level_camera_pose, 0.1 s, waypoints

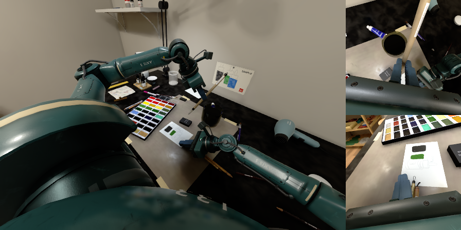R 44 461 320, -75 54 38, 46 0 89, 0. L 131 266 428, 54 84 6, 12 -1 -99, 10. Base. Head 46 41. Camera 477, 0 66 75, 100 0 0
R511615330425554538546500589000 L533566357554584506512499401010 B500500500 E500500

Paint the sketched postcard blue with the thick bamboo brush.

R511616330426555539546500589000 L552561367553584511522499402000 E498500
